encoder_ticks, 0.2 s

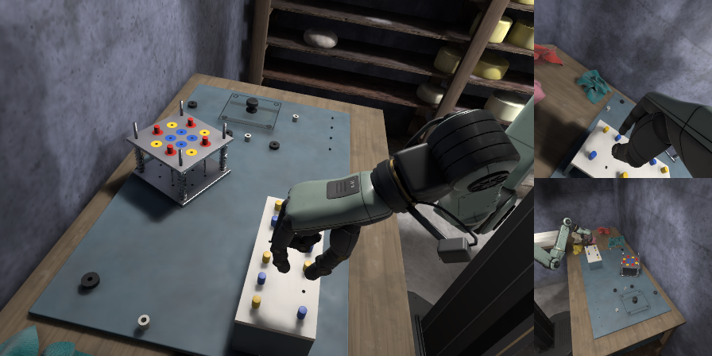R joints -49 18 118 -29 -102 35, 504 357 1077, 9 5 -99, 100 1 9, 9, tips 20 36 149, 21 76 150, 8 52 89, -14 49 79. Torso joints 732. Base. Camera 547 664 1493, 5 -75 -66, -98 -17 12
1490,2258,3388,1717,890,2442,9,20,36,149,21,76,150,8,52,89,-14,49,79,732,0,0,2048

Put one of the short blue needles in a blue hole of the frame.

1458,2263,3364,1710,891,2429,9,20,36,149,21,75,150,7,52,90,-14,49,79,732,0,0,2048
